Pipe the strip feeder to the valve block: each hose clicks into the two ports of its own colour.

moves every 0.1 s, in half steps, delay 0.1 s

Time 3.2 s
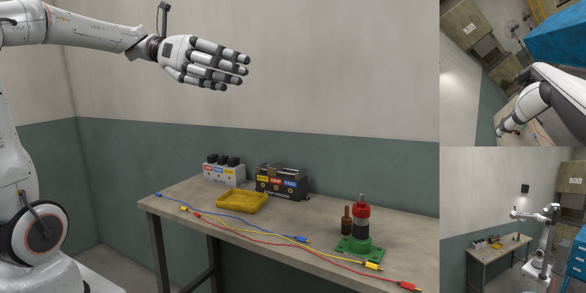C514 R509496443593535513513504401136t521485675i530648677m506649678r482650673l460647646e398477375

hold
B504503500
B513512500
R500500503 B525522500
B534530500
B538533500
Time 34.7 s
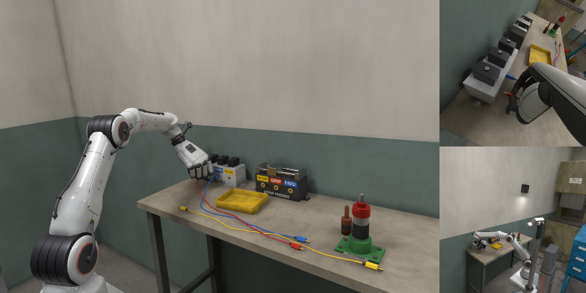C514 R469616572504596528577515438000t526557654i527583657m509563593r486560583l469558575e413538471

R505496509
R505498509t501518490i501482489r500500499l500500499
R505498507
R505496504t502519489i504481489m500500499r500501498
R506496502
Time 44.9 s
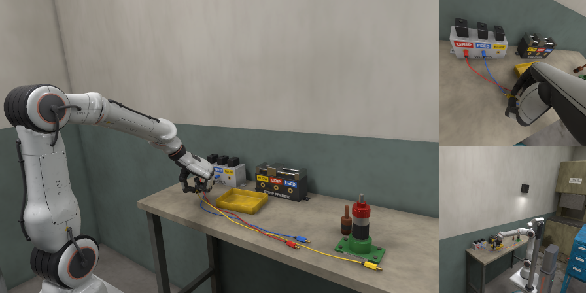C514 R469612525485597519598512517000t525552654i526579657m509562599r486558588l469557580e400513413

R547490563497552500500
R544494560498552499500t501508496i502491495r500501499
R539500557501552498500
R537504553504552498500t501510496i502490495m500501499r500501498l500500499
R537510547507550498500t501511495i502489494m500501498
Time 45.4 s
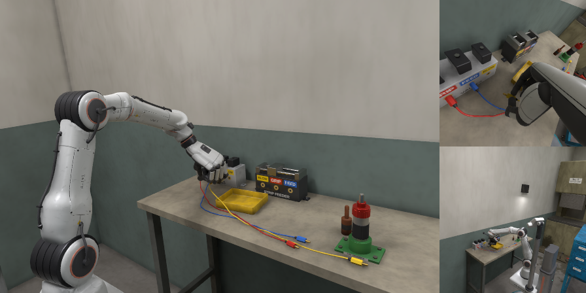C514 R482610541494597523593514467000t525552654i526579657m509562598r486558587l470557579e412518439

R532516540507544498500
R527518534507534498500t500512495i502488493l501500499
R523516529506524499500
R521514522504514498500t501513494i503486492m500500499r500500499
R513508513
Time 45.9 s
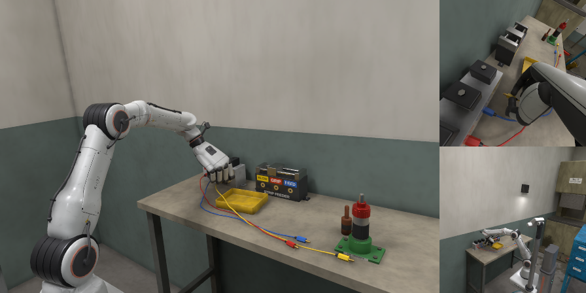C514 R491614552503596528577515438000t525552655i526579657m509563596r486559586l470557578e419528457

Rt501514493i503485491m500500498r500501498l500501498
Rt501513494i502486492m500500497r499501497
Rt500510495i501488493m500500496r499501496l500501497
Rm500501496l500501497
Rr500501497
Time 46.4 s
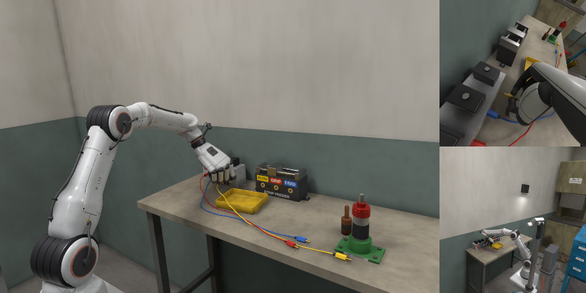C514 R492615553504596529577515438000t525552655i526579657m509563592r485560582l469558574e420530459

R500498497m500501498r500502498
hold
hold
R504498501502500501500
R509498505
R511498509
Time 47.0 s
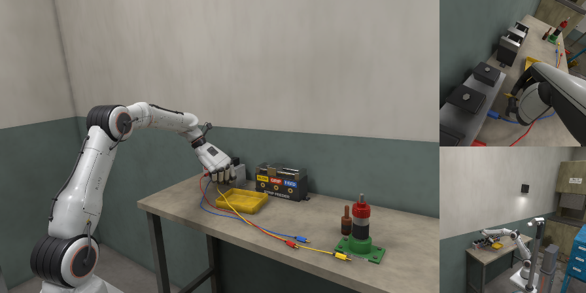C514 R493615554504596529577516438000t525552655i526579657m509564589r486561580l469559573e420530459

R508498509
R508498506
R505498504
R503498502
R503496502
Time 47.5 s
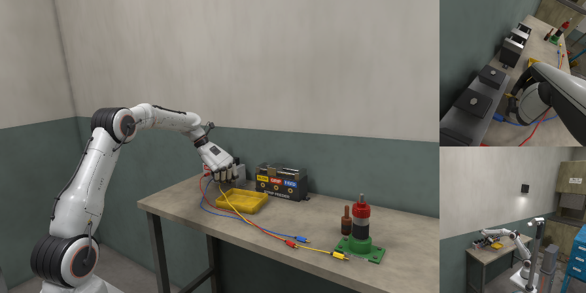C514 R495615556504596529577516438000t525552655i526579657m509564589r486561580l469559573e422532461

R503494502
R503496502
R503496502t501511495i503487493l500501499
R503498502t502514493i503485491
R503498502t502516492i503483489
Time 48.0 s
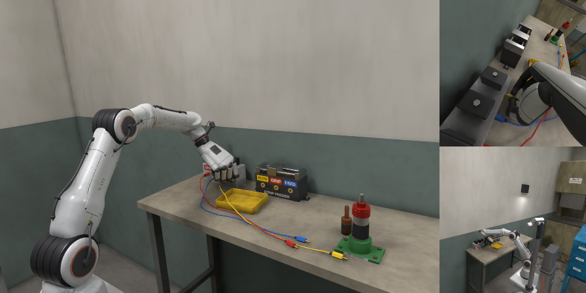C514 R495615557504596529577516438000t524552654i526579657m509564589r486561579l468560572e422533462

Rt503518491i504481488
Rt503520489i501478485
R498492503503500500500t505522488i498477484
hold
R501498498500500500500t506518490i503480488m500500499r500500499
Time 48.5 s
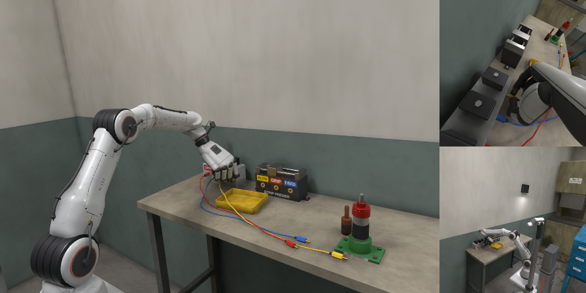C514 R496615557504595530576516438000t521553655i526579657m509564589r486561579l468560572e422533462

Rt506514493i503484491m500501497r500501498l500501499
Rt506510495i502488493m500501498
Rt506512494i502486492l501500500
Rt506515492i503484490m500499501r500500501
Rt505518491i503482489m500499502l501499501
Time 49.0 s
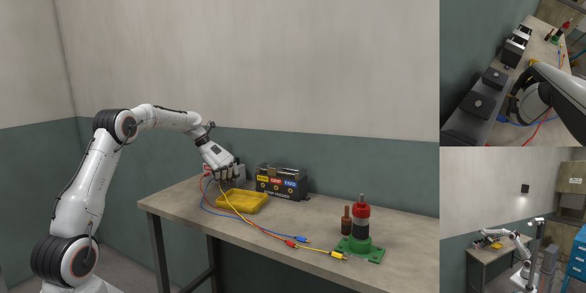C514 R496615557504595529576516438000t523552655i527579657m509565587r486562578l468560571e422533462

Rt505520490i501480487
Rt505522488i500478485
Rt507526485i505476483
R503500502t506522488i504479486
R506500505t506523487
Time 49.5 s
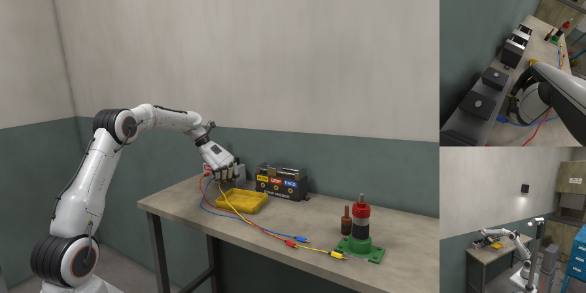C514 R496615557504595530576516438000t523552655i526578657m509564589r486562579l468560572e422533462

R508500506t506525485i505476484
R510498510t507528483i506474481
R508500512
R510498513i506474482
R512500514t506527484
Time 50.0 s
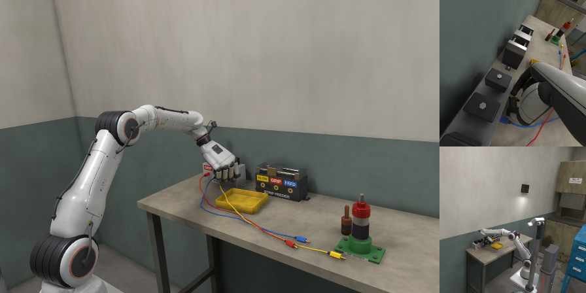C514 R497615559504596529576516437000t522553655i526579657m509564589r486562579l468560572e423535464

R513500516
R512500514
R510498513
hold
hold
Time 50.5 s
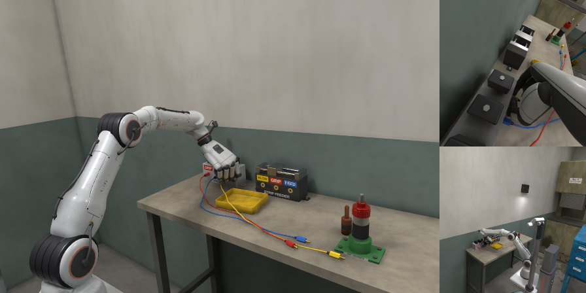C514 R498615560504595530576516437000t521553654i526579657m509564589r486562579l468560572e424537465

R503498505t506521489i505479487
R498498499t502507497i501492496
R498498499t500499500i500501500
R498496499t500499500
R499488494500500500500t500498500i500502500
R500478484504502498500t500497500i500502500
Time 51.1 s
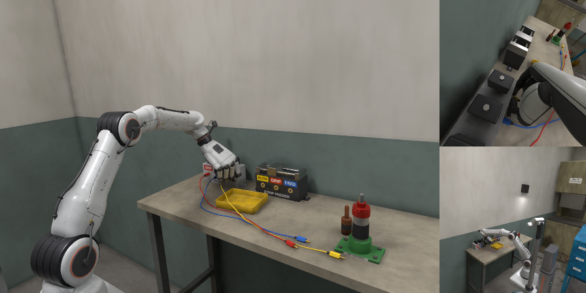C514 R498614560504595530576516438000t520552655i526580658m509564589r486562579l468560572e424536465

R504470470511506493500t500494500i499506499m500499503r500499502l500499502
R509470453514510488500t502490500i499511499m500499508l501496504
R519470431520514485500t503493500i499509499m500499508r500498506l501498504
R530470411525520481500m499500509r500497510l501498507
R539474393527526478500t502500500i500501500m499500508l501499506
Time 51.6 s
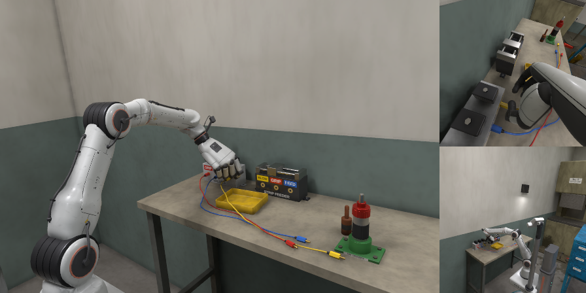C514 R501607551515591540573517434013t522542655i525591656m509563596r486560582l469557576e419526452

R545480382525530479500t501500500m500499506r499501505l501500503
R549486380518532481500m500500503r500500503l501500502
R552490380514532483500m500500502l500500503
R554494384510532487500
R554494384506534489500r500499501l501500502
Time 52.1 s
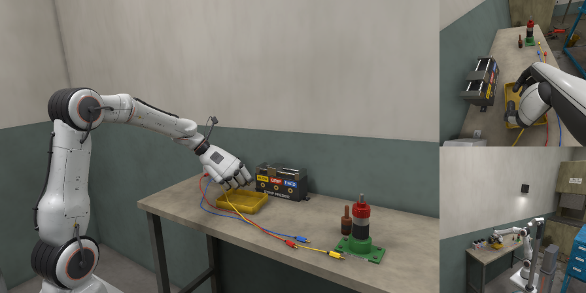C514 R514602520543575550557520421014t524542655i525592657m509562604r486558592l470556583e411516430

R554496384501534493500r500499501
R555498383498532496500
R556500384494532501500
R556502384493534505500
R557502387491534508500
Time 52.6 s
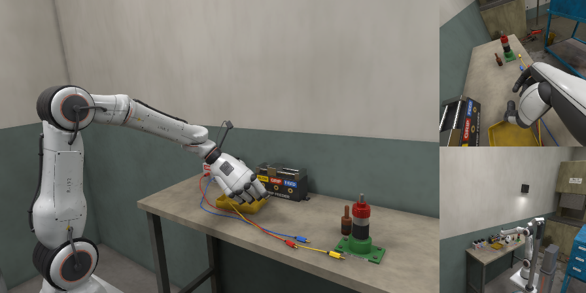C514 R529601487559572537534520408014t524542655i525592657m509562605r486557594l470556584e411514423

R558504388488532511500
R560508386486530517500
R559512384486532524500
R560514386485530529500
R559520391484528536500
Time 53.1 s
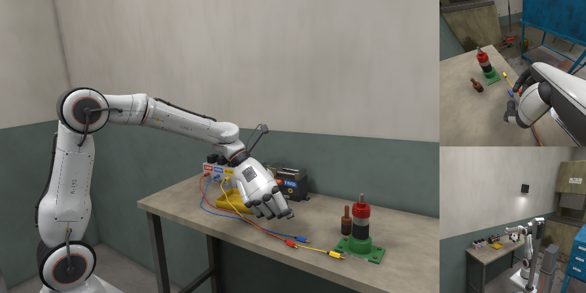C514 R543604454555582514504514401014t524542655i525592657m509562605r486557594l470556584e421517425

R555528405486524537500
R547534422488520534500
R533534449493514525500
R520532472496508515500
R509518489496502505500
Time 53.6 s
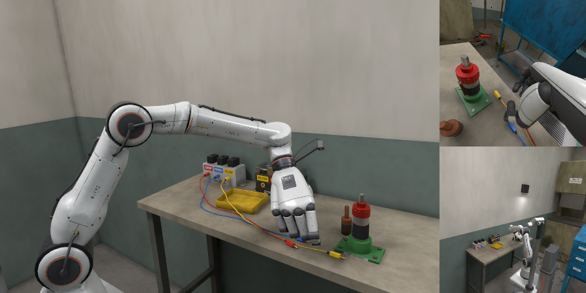C514 R555612430528596497482502402014t524542655i525592657m509562605r486557594l470556584e444527428

R502504497497500500500
hold
hold
hold
R497498500
R496498502
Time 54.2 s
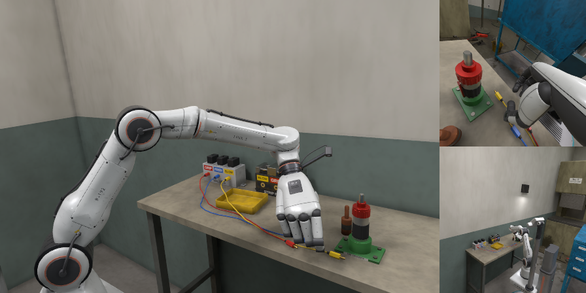C514 R556615428525597495481500402014t524542655i525592657m509562605r486557594l470556584e448530429

R496498502
hold
hold
R514502496
R531510494
R536520493
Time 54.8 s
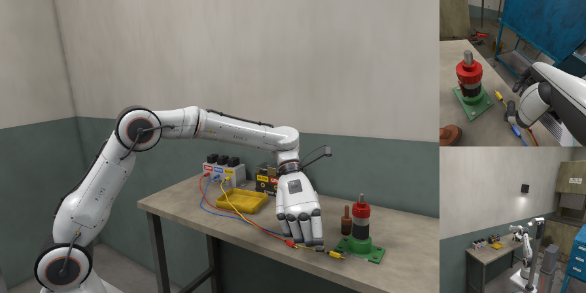C514 R557615428525597495481500402014t524542655i525592657m509562605r486557594l470556584e448530429

R533526493
R519528495501498498500
R510526497
R503520500
R498514499
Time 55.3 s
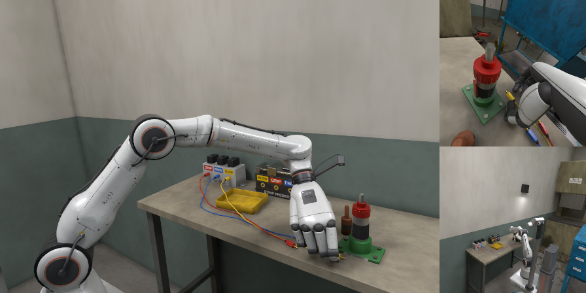C514 R565622427525597496481500402014t524542655i525592657m509562605r486557594l470556584e455536430

hold
hold
Rt500501501i500497500
R498504499t500503501i500495500
R498502499i500495500
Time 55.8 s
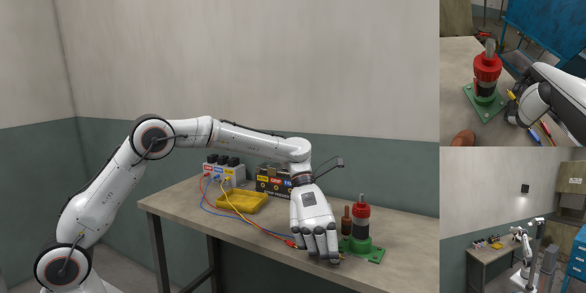C514 R565623427526597496482501402013t525542653i525591657m509562605r486557594l470556584e455536430

Rt500503501i501495500
Rt500502501i501495500
Rt500502501i501495500
Rt500503501i500495500
R497504498t500503501i500495500
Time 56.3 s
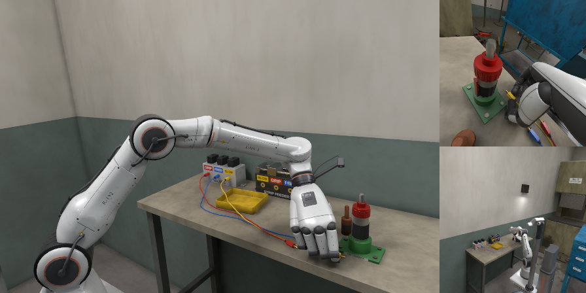C514 R565623427526597496482501402005t524546654i526583657m509562605r486557594l470556584e455536430

Rt500503501i500494500
Rt500504501i501494500
Rt501503499i501496498
R497498500m500500498r500500498l500500498
R496488505500498500500m500500497r500500497
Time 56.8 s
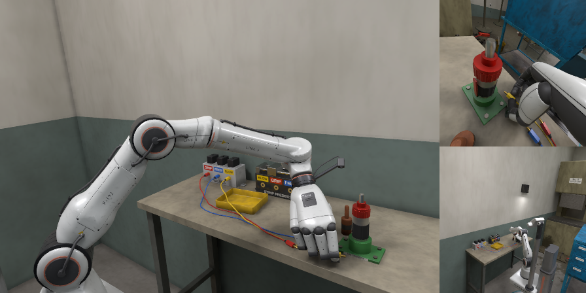C514 R565623427525597496481501402000t525549655i526579657m509562605r486557594l470556584e455536430

R493474515500496500500t500505498i500496498m500500497l500500497
R483462538503488500500t500505498i500496498m500500497r500501497
R473458560503480500500t501506498i501495498m500500496r500501497l500501497
R463460583503474500500m500500496r500501496l500501497
R458466602504468501500t501507497i501494497m500500496l500501497
